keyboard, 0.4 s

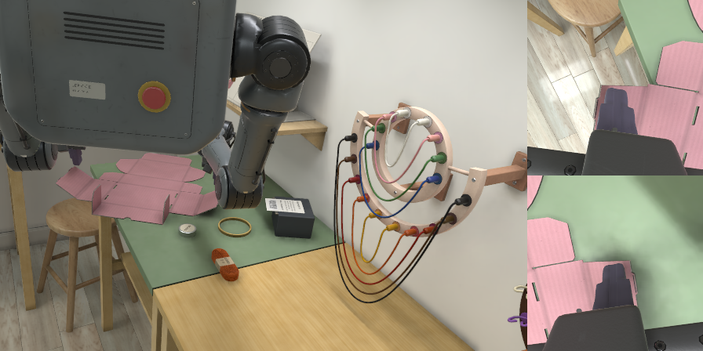R -66 648 1319, 2 94 34, 100 0 -7, 0. L -527 648 1347, 2 94 34, 100 0 -6, 0. Base. Camera 722, 6 42 91, 99 -13 0

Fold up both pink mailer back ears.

R> a36 f19 w43 L> d41 f19 w37
